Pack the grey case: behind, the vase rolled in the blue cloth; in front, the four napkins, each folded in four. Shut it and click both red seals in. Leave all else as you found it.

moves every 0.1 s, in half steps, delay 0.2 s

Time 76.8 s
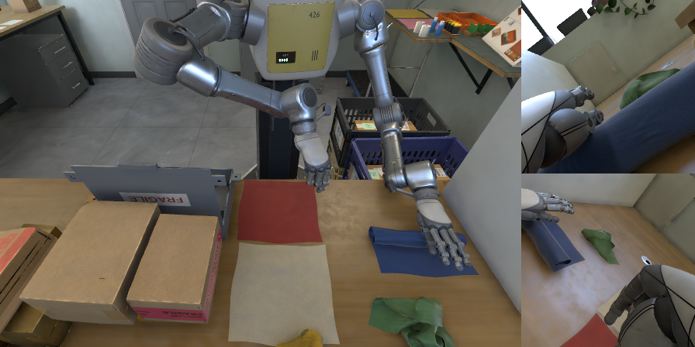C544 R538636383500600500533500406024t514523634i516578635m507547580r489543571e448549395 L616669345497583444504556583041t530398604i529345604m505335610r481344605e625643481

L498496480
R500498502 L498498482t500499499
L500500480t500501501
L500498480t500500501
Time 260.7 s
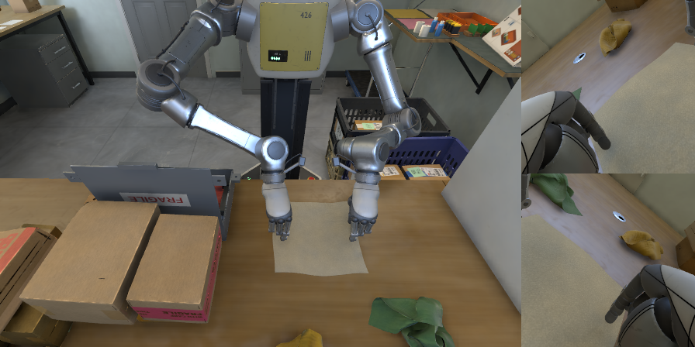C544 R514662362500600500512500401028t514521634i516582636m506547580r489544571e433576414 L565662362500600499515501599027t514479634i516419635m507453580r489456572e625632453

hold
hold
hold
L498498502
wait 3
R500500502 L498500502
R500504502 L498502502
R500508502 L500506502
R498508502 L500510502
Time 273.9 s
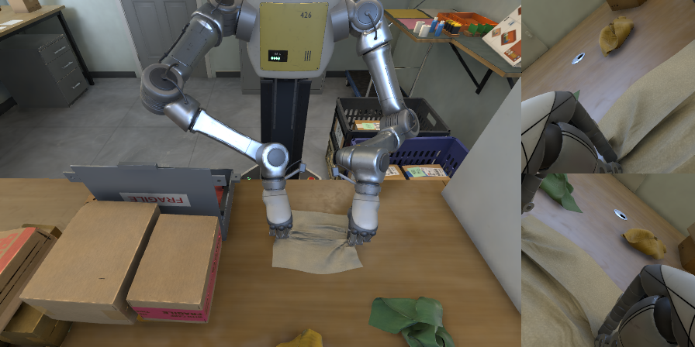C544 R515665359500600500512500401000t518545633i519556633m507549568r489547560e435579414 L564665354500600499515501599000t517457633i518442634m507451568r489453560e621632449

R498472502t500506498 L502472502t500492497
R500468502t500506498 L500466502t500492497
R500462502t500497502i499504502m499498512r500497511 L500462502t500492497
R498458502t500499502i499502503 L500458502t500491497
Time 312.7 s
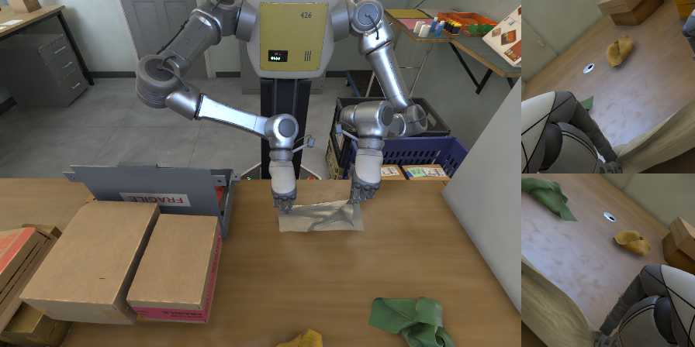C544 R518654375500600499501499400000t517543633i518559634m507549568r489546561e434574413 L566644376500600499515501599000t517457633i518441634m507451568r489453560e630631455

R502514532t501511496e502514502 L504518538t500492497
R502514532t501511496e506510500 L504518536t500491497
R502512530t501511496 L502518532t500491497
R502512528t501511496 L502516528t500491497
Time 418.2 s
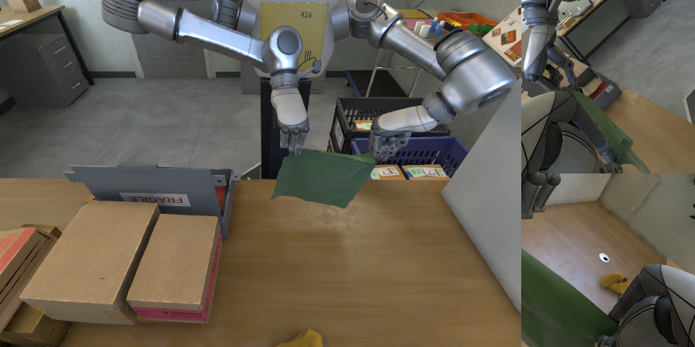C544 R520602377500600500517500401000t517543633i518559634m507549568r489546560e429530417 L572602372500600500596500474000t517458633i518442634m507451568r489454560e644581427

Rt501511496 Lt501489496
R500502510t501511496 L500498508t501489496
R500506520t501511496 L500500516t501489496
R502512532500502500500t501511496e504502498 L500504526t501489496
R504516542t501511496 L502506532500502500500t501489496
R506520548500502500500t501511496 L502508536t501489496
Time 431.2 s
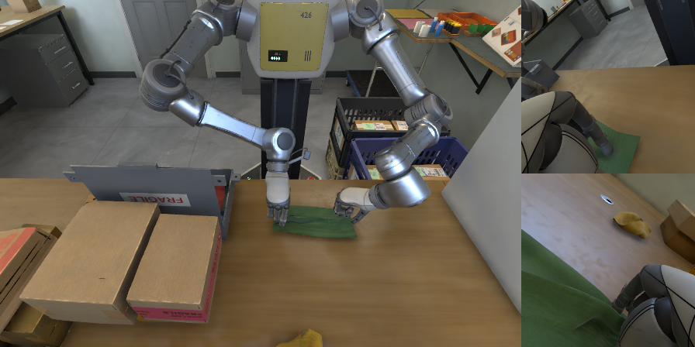C544 R515665376500600500494500400020t515526633i517577634m507547577r489544569e436576413 L566665375500600500582500442015t515472634i517427635m507453581r489457571e629609431

R500498502m500500497r500500497
Rm500500497r500500497
Rm500500497r500501498
Rm500500499r500501500
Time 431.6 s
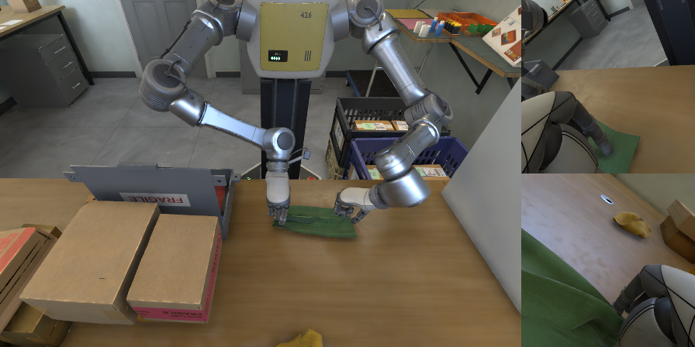C544 R515665376500600500494500400018t515527633i517576635m507548574r489544565e437576413 L566665375500600500582500442015t515472634i517427635m507453581r489457571e629609431

Rt500499500m500500501
R500494502t499496501i500503501m500500503r500500503
R500488502t499495501m500500506r500499505
R500482502t499492500i500507500m500500506r500499505e502484496
R500478502t500497500i500502500m500499504r500499504
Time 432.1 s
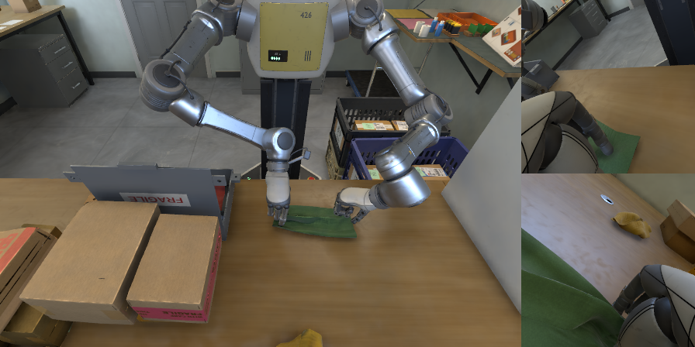C544 R515664376500600500494500400021t514525634i517578635m507547575r489544567e436575413 L566665375500600500582500442015t515472634i517427635m507453581r489457571e629609431

R500474502t499496500i499504500m500500502r500500502
R500472502t499497500
R500470502i500503500
R502470504
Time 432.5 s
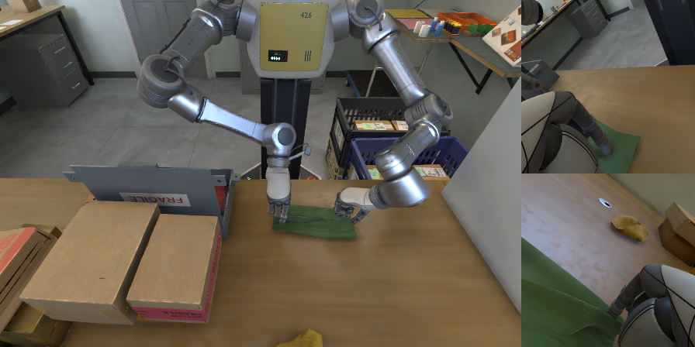C544 R515660376500600500494500400029t513519634i516583636m507547580r489543571e436571412 L566665375500600500582500442015t515472634i517427635m507453581r489457571e629609431

R504472504
R504472504e504480496
R504474504e504480496
R502478504e506484496
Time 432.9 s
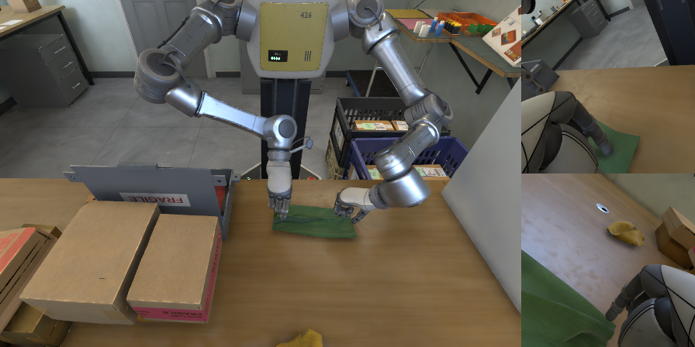C544 R516654376500600500494500400033t513517634i516585636m507547580r489544572e436567412 L566665375500600500582500442015t515472634i517427635m507453581r489457571e629609431

R502484504
R502488504 L500498502
R500492502
hold
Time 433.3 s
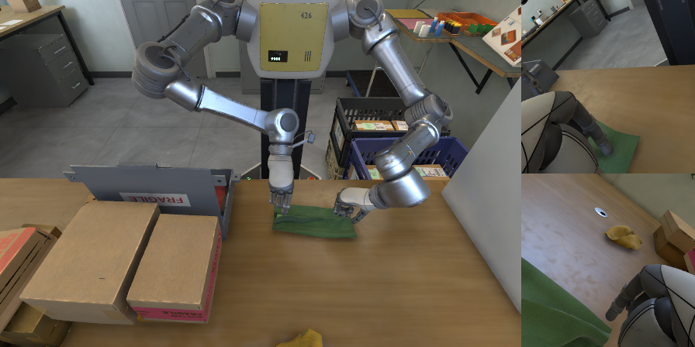C544 R517650377500600500494500400033t513517634i516585636m507547580r489544572e436565411 L566665375500600500582500442015t515472634i517427635m507453581r489457571e629610431

hold
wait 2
R504500500i500499500
R512500496t501502500i500498500
R518502490498500500500t500503500i500497500
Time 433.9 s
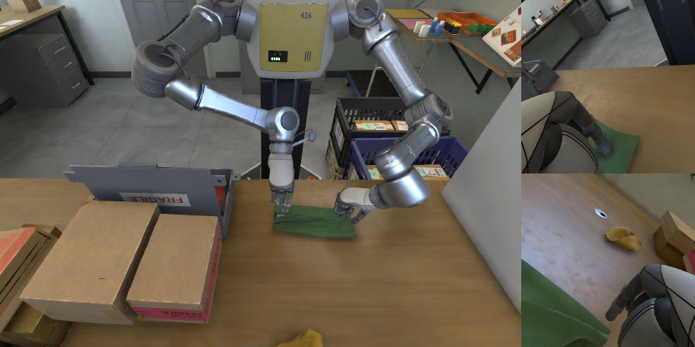C544 R517649377500600500494500400033t513517634i516585636m507547580r489544572e436565411 L566665375500600500582500442015t515472634i517427635m507453581r489457571e629610431

R522504488t500507499i500494499m500500498r500500498
R526508488496500500500t500501500i500497500m500500499r500500499
R526510486t501503500i500497500m500500501r500500501
R522514488496500500500t500499500i499500500m500500501r500500501
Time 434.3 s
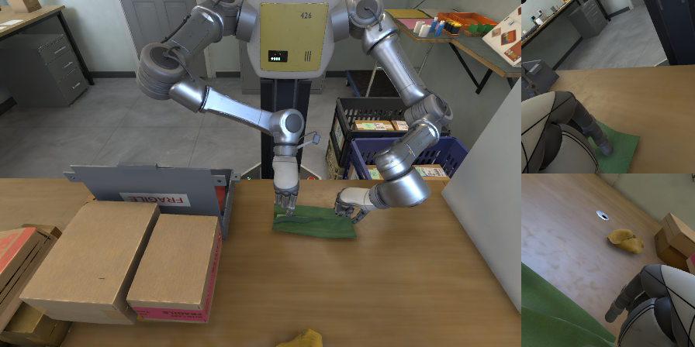C544 R522651374500600498494498400025t514522633i517580635m507547579r489544570e441567410 L566665375500600500582500442015t515472634i517427635m507453581r489457571e629610431

R516516492496500500500t500504500i500495499m500500499r500500499 Li499500500
R510518498496500500500t500500501i500499500m500501500r500499500
R506522500t500499500i500501500m500500501r500500501e512516500
R504524500t500504500i500496500m500499500r500501500e512514500
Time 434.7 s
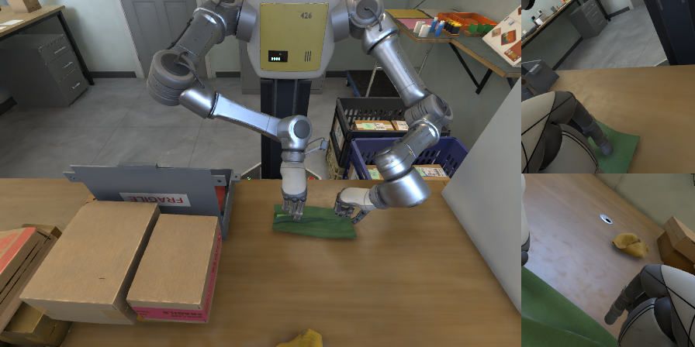C544 R526654371500600496494496400023t514524634i516577635m507547579r489543571e446570409 L566665375500600500582500442015t515472634i516427635m507453581r489457571e629610431

R502522500t500502500i500499500m500500501r500501500
R500518502t500503500i500498500m500501500
R498512502t500499500i500501500m500501500
R498506502
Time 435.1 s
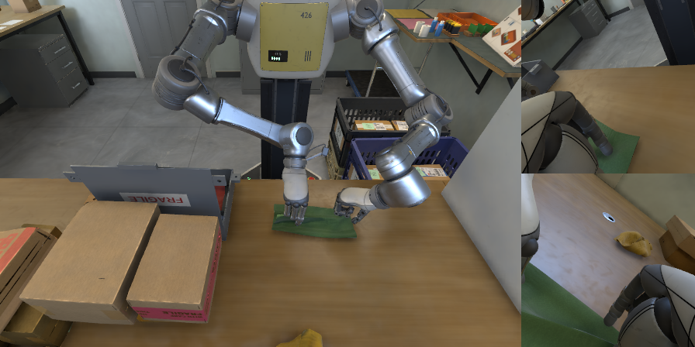C544 R527659371500600496494496400020t514525634i517576635m507547580r489544571e447573409 L566665375500600500582500442015t515472634i516427635m507453581r489457571e629610431

hold
Li501500500
hold
hold
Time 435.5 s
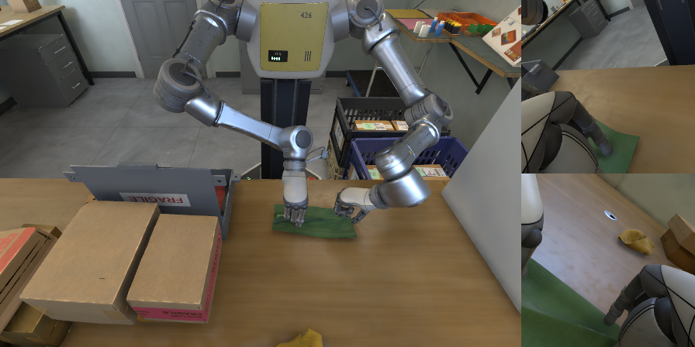C544 R527661371500600496494496400022t514524634i517577635m507547580r489544571e447574409 L566665375500600500582500442015t515472634i516427635m507453581r489457571e629610431

hold
Li499499500
R498498502
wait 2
R498500502
R498502502
R498504502
R500504502
R500506502
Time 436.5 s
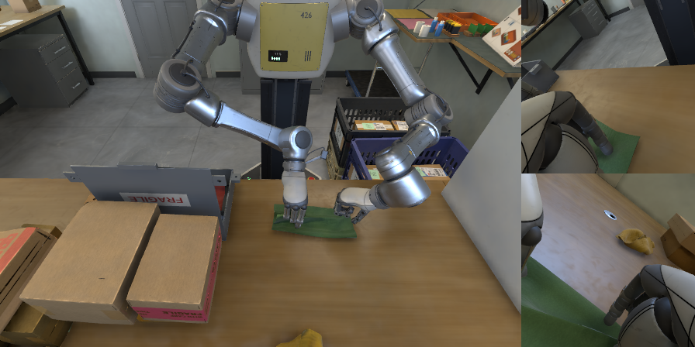C544 R526661371500600496494496400022t514524634i517577635m507547580r489544571e447575410 L566665375500600500582500442015t515472634i516427635m507453581r489457571e629610431

R498508502
R498508500
R498508500
R498508502
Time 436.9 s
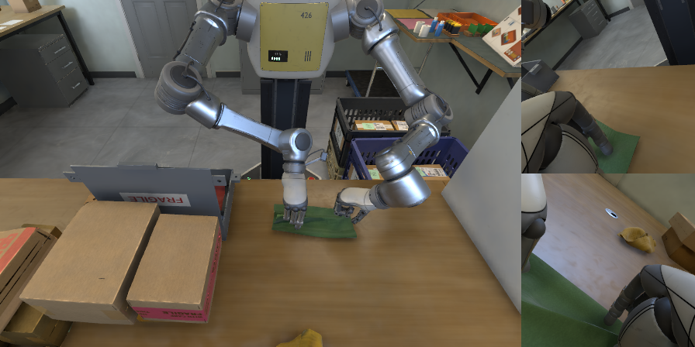C544 R527663371500600496494496400022t514524634i517577635m507547580r489544571e448576410 L566665375500600500582500442015t515472634i516427635m507453581r489457571e629610431

R498506502t500504500i500497500
R498504502t501510499i501492499m500500497r500500497
Rt501515497i501487497
Rt501511498i501491498m500500497r500500497
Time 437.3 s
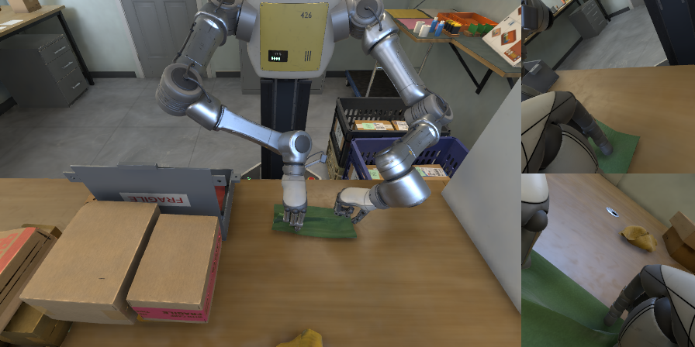C544 R526665371500600496494496400017t515528634i517574635m507547579r489544570e448577410 L566665375500600500582500442015t515472634i516427635m507453581r489457571e629609431

R500502502t499492501i499507501m500500502r500499503
Rt497485502
Rt497483502i499509502
Rt498487502m500500502
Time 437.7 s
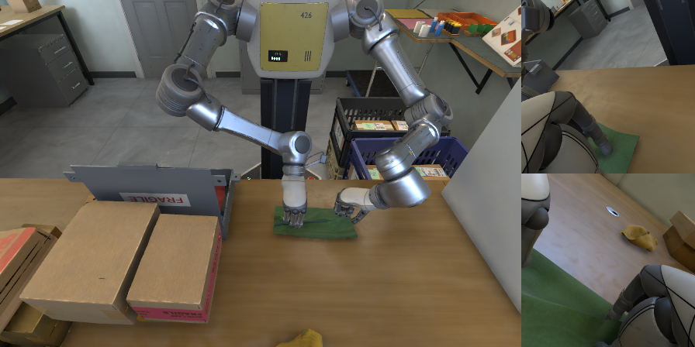C544 R527665371500600496494496400013t515531633i517573635m507547579r489543571e448578410 L566665375500600500582500442015t515472634i516427635m507453581r489457571e629609431

Rt498490501
hold
hold
Rt499495501
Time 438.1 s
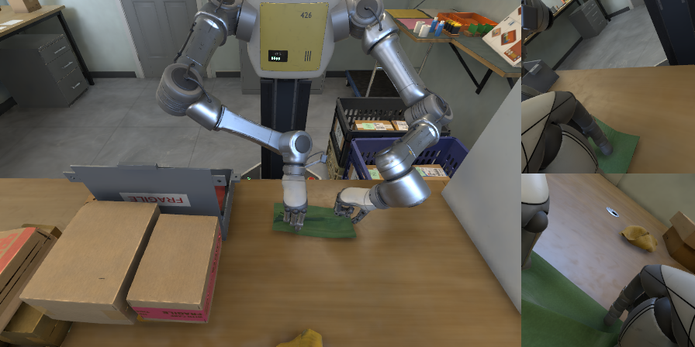C544 R527665371500600496494496400024t514522634i517577636m507547580r489543572e448578410 L566665375500600500582500442015t515472634i516427635m507453581r489457571e629610431

Rt499494501i500502500
Rt499495501
hold
Rt499494500i500502500
R498504506t499495500
R498504508t499493500i500503500
R498504508i499501500
R498504508t499492500i500504500
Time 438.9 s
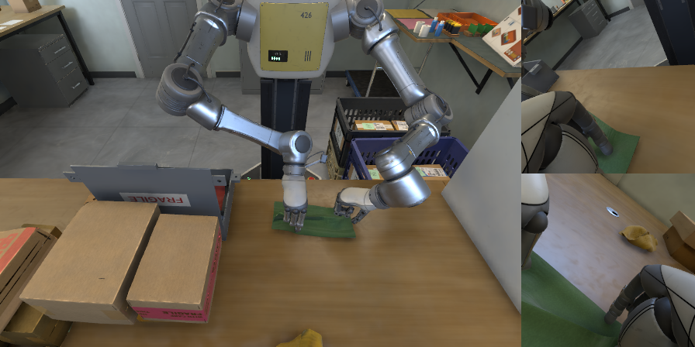C544 R527665371500600496494496400029t513519634i517580636m507547581r489543572e448578410 L566665375500600500582500442015t515472634i516427635m507453581r489457571e629610431

Rt499495500i500501500
R498504506t499492500i500504500
R498504508t499494500i500502500
R498504508t499492500i500504500
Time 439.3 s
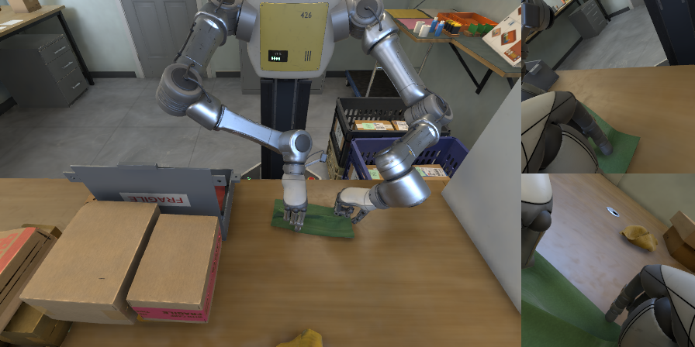C544 R527665372500600496494496400034t513516634i516583636m507547581r489543572e448578410 L566665375500600500582500442015t515472634i516427635m507453581r489457571e629610431

R498504508t499495500i500502500
Rt499492499i500504500e502502500
R498504506t499494499
R498504508t499492499i500504500
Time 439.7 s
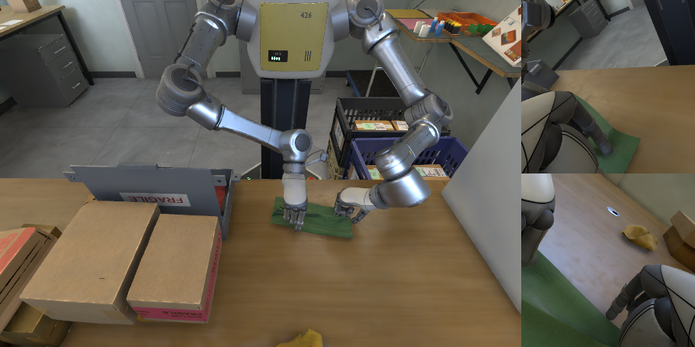C544 R527665373500600496494496400040t512511634i516587636m507547581r489543572e448578410 L566665375500600500582500442015t515472634i516427635m507453581r489457571e629610431

Ri500503500
R498502506t499494500i500504500
R500502508i500503500
Rt499496500i500503500
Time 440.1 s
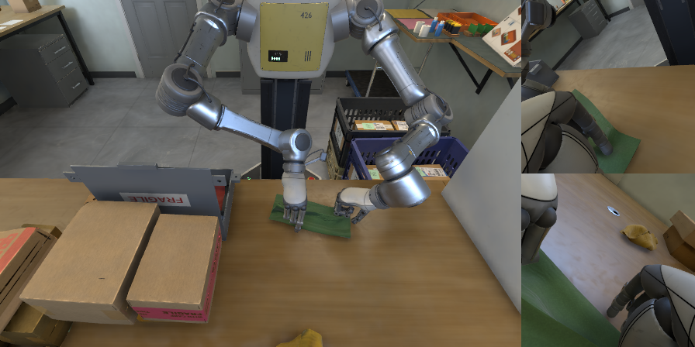C544 R527665373500600496494496400048t511505633i516591636m507547581r489543572e448578410 L566665375500600500582500442015t515472634i516427635m507453581r489457571e629610431

R498502506i500502500
R498502506
Rt500499501
Rt500500501
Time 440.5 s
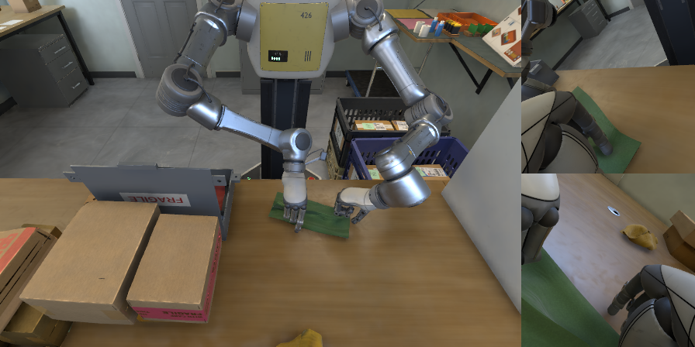C544 R527665374500600496494496400053t511502633i516595636m507547581r489543572e448578410 L566665375500600500582500442015t515472634i516427635m507453581r489457571e629610431

Rt500501501
Rt500501500
Rt500502500
Rt500498500
R498502504496502500500t500502500
R498498506492502500500i500498500m500500499r500500499
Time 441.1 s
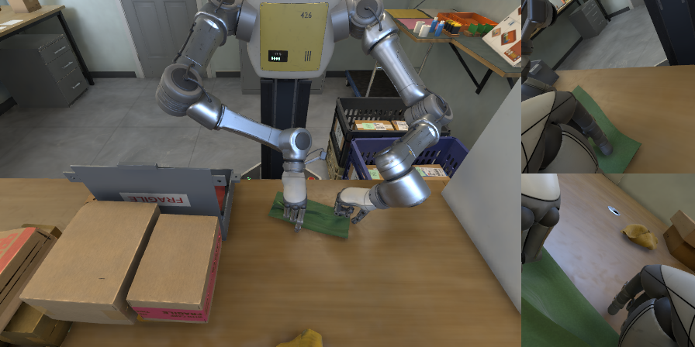C544 R527665374500600496494496400052t511503634i516595636m507547581r489543572e448578410 L566665375500600500582500442015t515472634i516427635m507453581r489457571e629610431

R498496508488502500500t501513500i501487500m500500497r500501498
R498494510484504500500t500501500i500499500m500499500r500501500
R496494512480506502500t501502500i500501500m500500501r500500501e510514502
R498496514480508502500t500502500i500495500e516512500
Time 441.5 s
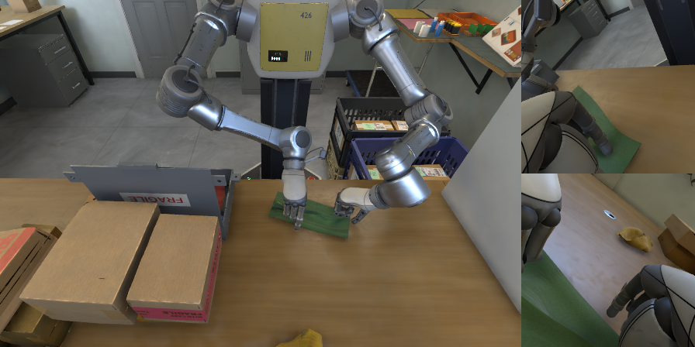C544 R527664375499599489492489401042t512509634i517588636m507547579r489544570e448580410 L566665375500600500582500442015t515472634i516427635m507453581r489457571e629610431

R498498518482510502500t501513499i501482498m500500498r500500498e518520502
R496500520484514502500t500499500i500501500m499500500r500500499
R494502520490516502500t500499500i499505500m500500501r500500501
R496504520500518500500t500500501i499503500r500500501
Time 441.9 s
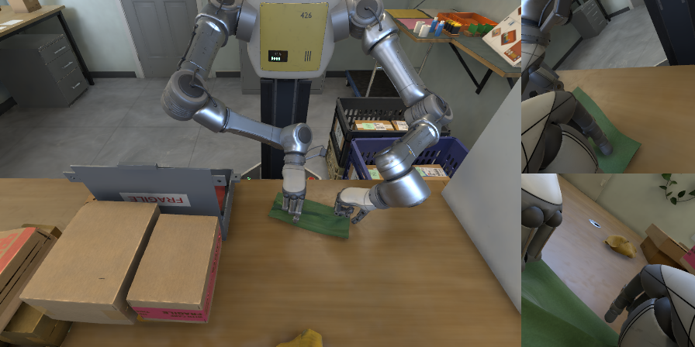C544 R526663378496597477485477404031t513516634i517580635m507547579r489544570e451583411 L566665375500600500582500442015t515472634i516427635m507453581r489457571e629610431

R496506514508516498500t501503500i500495500
R496508506512510498500t500503500i500495500
R498508502516506496500t500503500i500495500
R498508500520502494500i500495500e490494500
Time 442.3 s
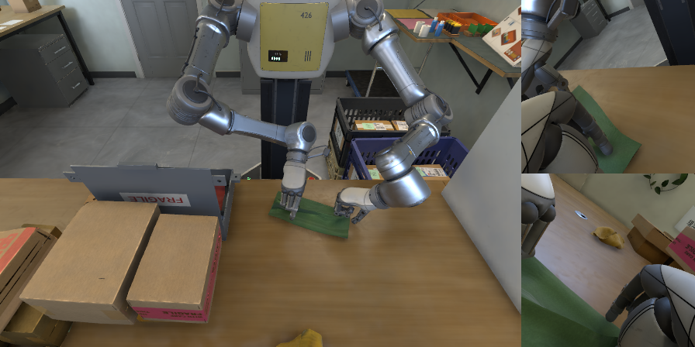C544 R525663380495598482475481405027t514521634i516582636m507547580r489544571e452586412 L566665375500600500582500442015t515472634i516427635m507453581r489457571e629610431

R498508498520500494500t500501501e490488498
R498508496516500496500t500505500i501492499m500500499
R498506498512500496500t501520495i502479494m500500497r500500497
R498506498508500498500t503529491i504472490m500500496
